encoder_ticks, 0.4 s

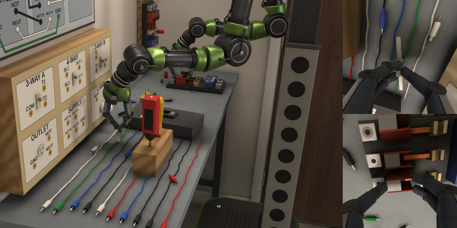R joints -15 -21 113 -10 -57 -163, 379 -154 910, -5 0 -100, -100 -1 5, 41, tips 0 -29 145, 12 29 147, -12 29 147. L joints 40 1 94 20 -64 145, 441 479 916, -5 -1 -100, 99 15 -5, 0, tips 0 9 145, 12 -5 147, -12 -9 147. Torso joints 782. Base. Camera -35 1703 1492, 22 -90 -38, -97 -25 4
1876,1815,3334,1933,1404,196,41,0,-29,145,12,29,147,-12,29,147,2499,2062,3117,2280,1324,3699,0,0,9,145,12,-5,147,-12,-9,147,782,0,0,2048

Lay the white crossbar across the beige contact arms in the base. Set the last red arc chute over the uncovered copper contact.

1861,1813,3333,1903,1405,220,26,0,-20,143,12,23,145,-12,22,145,2499,2062,3117,2280,1323,3699,0,0,4,143,12,-3,146,-12,-2,144,782,0,0,2048
